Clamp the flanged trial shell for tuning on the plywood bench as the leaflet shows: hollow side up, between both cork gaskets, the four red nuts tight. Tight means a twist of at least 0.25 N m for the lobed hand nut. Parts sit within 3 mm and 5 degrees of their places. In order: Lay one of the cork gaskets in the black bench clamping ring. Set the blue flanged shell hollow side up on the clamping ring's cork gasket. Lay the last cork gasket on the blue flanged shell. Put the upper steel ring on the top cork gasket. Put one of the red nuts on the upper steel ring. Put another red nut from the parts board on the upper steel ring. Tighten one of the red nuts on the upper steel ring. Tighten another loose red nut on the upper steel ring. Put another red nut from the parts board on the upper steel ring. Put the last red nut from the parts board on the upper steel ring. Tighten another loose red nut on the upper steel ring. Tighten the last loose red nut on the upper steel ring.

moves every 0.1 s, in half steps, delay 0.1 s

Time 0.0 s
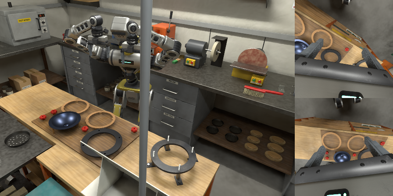C530 R431614579500600500597500474110e378592614 L486616551500600500597500474110e548594569

hold
B503500495
B511500481
B520499463
R496502496 L496502496 B528499448
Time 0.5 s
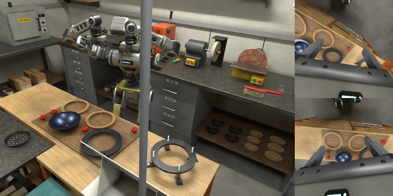C530 R428614578500600500595500470110e376592614 L482615548500600500595500470110e545594566

B533498441
L498500500 B534498440
B530498445
B523499457
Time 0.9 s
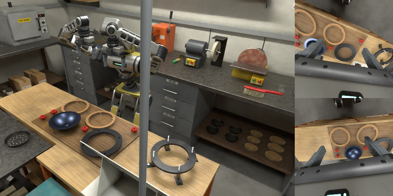C530 R410614574500600500589500454110e367592619 L458616535500600500589500454110e525594543

B514500473
hold
hold
L504498502
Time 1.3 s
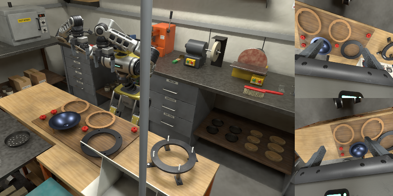C530 R404614574500600500585500448110e362593623 L448616532500600500585500448110e512594532

R500500500
hold
hold
hold
L502520496500498500460e512500501
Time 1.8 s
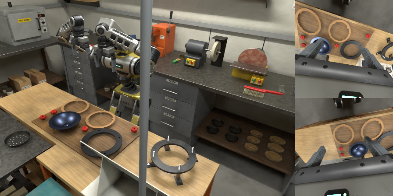C530 R404614574500600500585500448110e362592623 L449616532500600500585500448110e513594532

L505544492500494500460e524502502
L509570487500490500460e536504501
L511590483500486500463e538518493
L512606479500486500500e533534481
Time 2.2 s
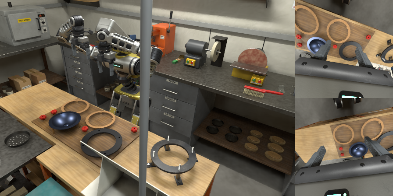C530 R404614574500600500585500448110e362592623 L450625530500600500588500452068e518595533

L512614477500484500500e530544478
L514616477500484500500e526546478
L514616477500484500500
L512614477500484500500
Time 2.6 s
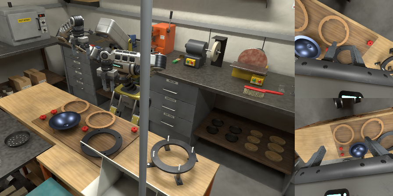C530 R404614574500600500585500448110e362593623 L453649525500600500593500463040e524603528

L512612479500484500500
L513604481500486502500
L513590483500488502500
L509566487500490500500
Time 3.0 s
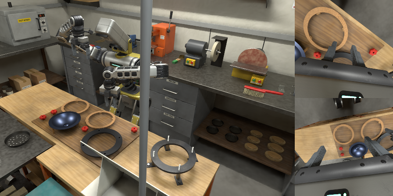C530 R404614574500600500585500448110e362593623 L456674521500600500597500474040e528614524

L505542492
L502518496498498500500
hold
L500500500
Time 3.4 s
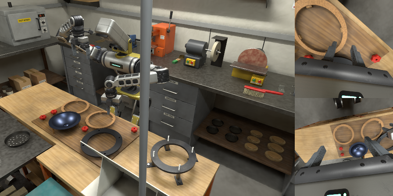C530 R404614574500600500585500448110e362593623 L457685519500600500598500479040e528619523

hold
L500504500
L500518500
L500536500
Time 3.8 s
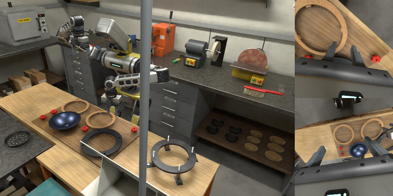C530 R404614574500600500585500448110e362593623 L457685519500600500598500479040e528619522

L500546500
L502548500
L502540500e496510496
L500528500
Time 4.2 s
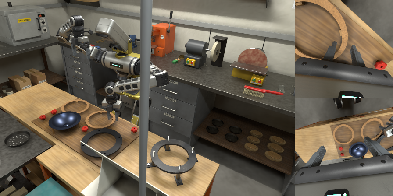C530 R404614574500600500585500448110e362593623 L457695519500600500598500479040e528623521

L500512500
L500504500
hold
L500500500500500500460
hold
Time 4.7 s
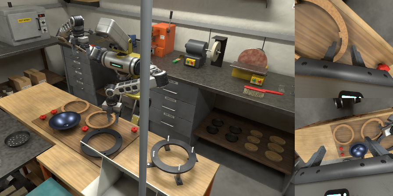C530 R404614574500600500585500448110e362593623 L457698519500600500598500479040e527624521

hold
hold
hold
hold
L500476500
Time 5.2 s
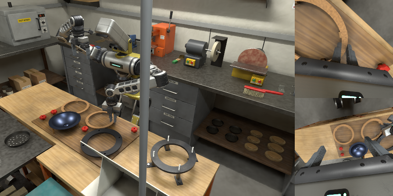C530 R404614574500600500585500448110e362593623 L457698519500600500598500479015e527624521

L500450500
L504422498500498500500
L512408493502496500500
L536422477502486500500e540474521
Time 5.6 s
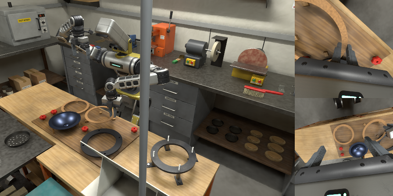C530 R404614574500600500585500448110e362593623 L458685518500600500598500480015e529620522

L565450459500476500500
L590478445500470500500
L605494436500464500500
L609500433500462498500
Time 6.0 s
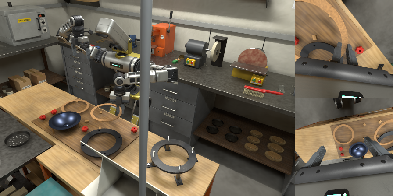C530 R404614574500600500585500448110e362593623 L474676508499600500600501499015e541619528

L609500433500462498500
L611500431498460498500e553524534
L611502431498460500500
L611500431500462500500
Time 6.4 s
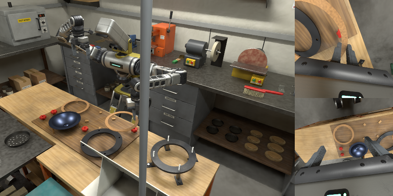C530 R404614574500600500585500448110e362593623 L498675494499600500596501528015e556626535

L609500431500462498500
L609500431500462498500
L611502431498460498500
L611500431498460498500
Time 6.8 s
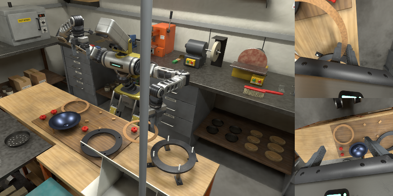C530 R404614574500600500585500448110e362592623 L523675479499600501584500555015e561630539

L609500431498462498500e485488487
L601500434498466498500e472478476
L590498441498468498500e464484473
L567498457498476496500
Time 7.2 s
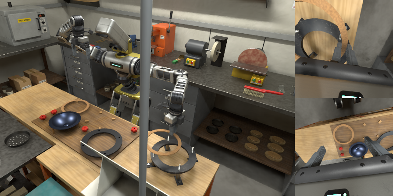C530 R404614574500600500585500448110e362592623 L546676465499600501565500576015e558629537

L542500471498486496500
L519498483498494498500
hold
hold
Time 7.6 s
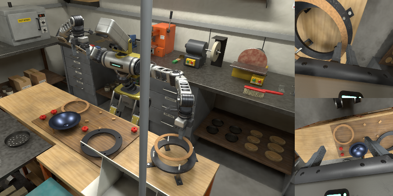C530 R404614574500600500585500448110e362592623 L554676460500600500557500582015e552627532

hold
L502516498
L506534498502500498500
L504544498
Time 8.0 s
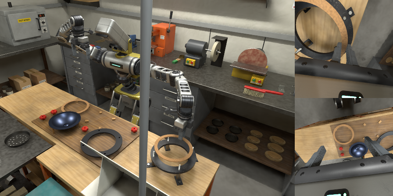C530 R404614574500600500585500448110e362592623 L554678460500600500557500582015e552628532

L500544498
L500536500
L500524500
L500512500
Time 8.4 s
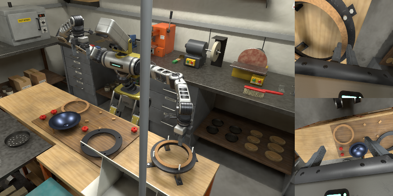C530 R404614574500600500585500448110e362592623 L555687459501600501557499582015e552631531

hold
hold
R493516485500500498460e496502502
R483536467498500496460e494502506 L502500502500500500517
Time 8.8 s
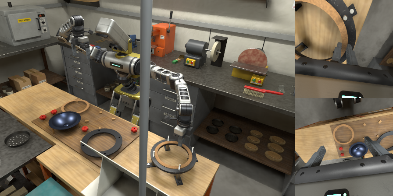C530 R404614574500600500585500448105e362592623 L555687459501600500557499582015e552631531

R472558450496500494473e492506505
R465572434496500494500e485522491 L500496500
R458584423496500494500e482540473 L498474500
R456590419495500492500e481548465 L494454500500500500530
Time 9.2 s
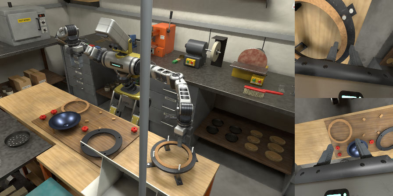C530 R397628561504600498585495448062e360595622 L555687460501600500557499582032e552631531

R458590419493500492500e485550465 L470446506500508502500
R458590419493500492500e489552463 L439450515500518502500
R456592417493500492500e495554458 L404472523498526504500
R456592417493500492500e500554454 L380492529498534506500
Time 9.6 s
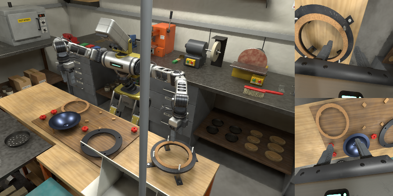C530 R388648544510599494585488448062e357606614 L545676462500600500564500576062e553628533

R458590417495502492500e508554453 L370500532500538506500
R458588419493502492500 L366500532500538506500
R460584423493500492500 L366500534501538508500
R463574433496500494500 L368500534501536508500e471482484
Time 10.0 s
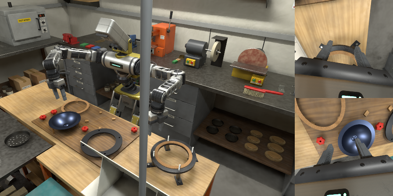C530 R378668526516598491584481448062e359618604 L517675469496600500583504555062e553627533

R474554450496500496500 L366502532499536508500
R483536467 L366500532499538508500
R493516483 L368502534501538508500
L368500534501538508500
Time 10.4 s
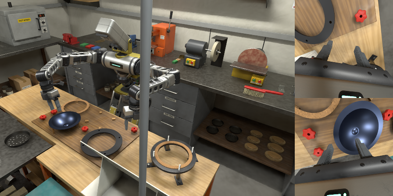C530 R373679516519598489583478449062e364627595 L487675476490600501595509530062e545624528

L368500534499538508500e426484472
L368500534499538508500e420484476
L370500532498536506500e412490479
R500500500 L370500532498536506500e404496481
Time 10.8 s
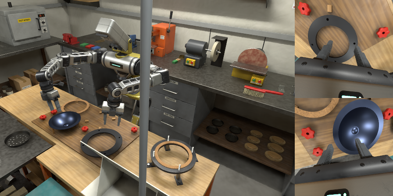C530 R373679516519598488583478449062e365628594 L458675484486599504599514501062e529621522

L368498534499538508500e401500488
L368498534499538508500e395504494
R500500500500500498500 L370500534499536508500e388508501
L372502532498536506500
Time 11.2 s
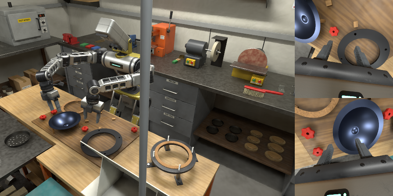C530 R373678516519598488583478449062e365627594 L429675491483598508594518473062e506620519

L380500531498534506500
L394502526498530506500
L431512517498520504500
L468520506498510502500
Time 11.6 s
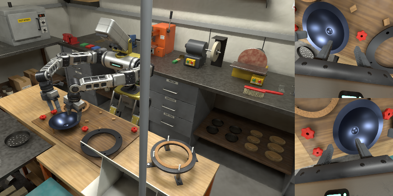C530 R373678516519597488583477449062e365628594 L404676498481598512584522451062e481624524

L492514499
hold
hold
hold
L500500500
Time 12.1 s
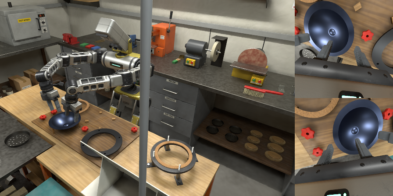C530 R373678516519597488583477449062e365628594 L402678498481598511583522448062e476626525

hold
R500508500 L500508500
R498522502 L500522500
R498534502 L500534500
R498538502 L500538500
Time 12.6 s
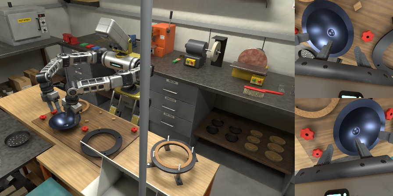C530 R373682516519597488583477449062e364629595 L402682498481598511583522449062e476627525

R498532502 L500534500
R498526500 L500526500
R500516500 L500516500
R500506500 L500508500
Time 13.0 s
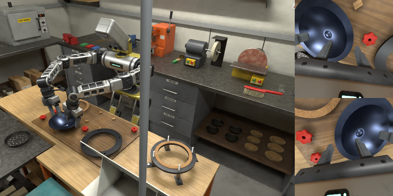C530 R373688516519597489583477449062e363632595 L402688498481598511583522449062e477631524

hold
R500500500500500500463 L500500500500500500463
hold
hold
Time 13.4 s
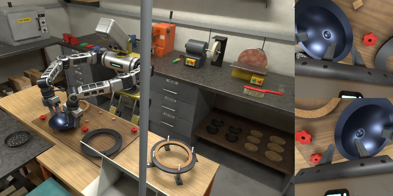C530 R372689517519598489583478449043e363633595 L403689498482598511583521449028e477631524

L489496511502502504500
hold
hold
R514478493 L489478511
R514456493 L489456513
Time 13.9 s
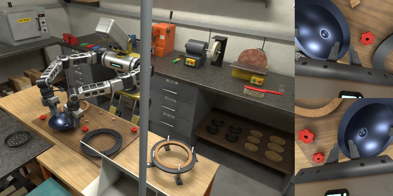C530 R371689517518598489583479448027e363633595 L403689497482598511584521449026e477631524

R516436495 L489436513
R518424495 L491426513
R524426498 L499426516
R537436505 L512434523
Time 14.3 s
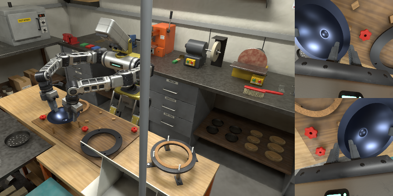C530 R371677517518598489583479448027e364627595 L404677497482598511584521449026e477626525

R557452516 L533452534e555462488
R574466524e486470525 L549468542502500504500
R583482530 L556482548
R578492528498498496500 L554492546
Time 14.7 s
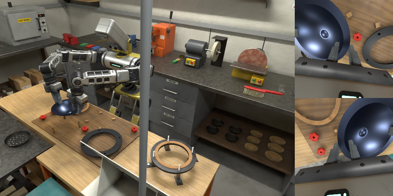C530 R380667522518598489583479448027e362621599 L412667501482598510584520450027e489618523

R564496519 L539496537504502504500
R547494510 L522496528
R532496504 L506496520
hold
